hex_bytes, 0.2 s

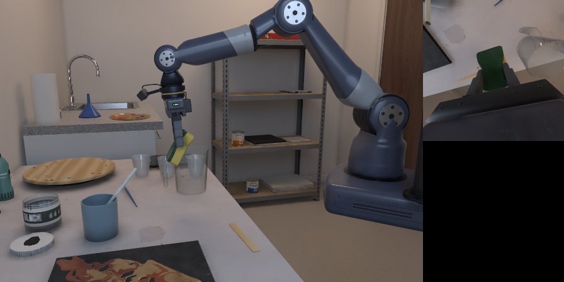R -93 185 906, 9 100 1, -20 1 98, 44. Camera 390, 0 20 98, 100 1 0

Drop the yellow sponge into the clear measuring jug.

72CA0A71880A7918E29F0
